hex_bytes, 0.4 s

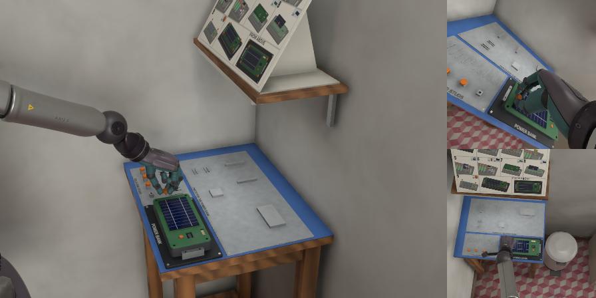R -147 700 1112, 4 100 2, 93 -5 37, 6, tips 15 34 125, 24 56 125, 6 56 125, -9 41 61, -21 40 55. Base. Camera 771, 0 47 89, 100 0 0

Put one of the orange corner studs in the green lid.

36A8FC8077F4809749FFF7F68107F78008008008008008007F480B7F48028007EB800800800
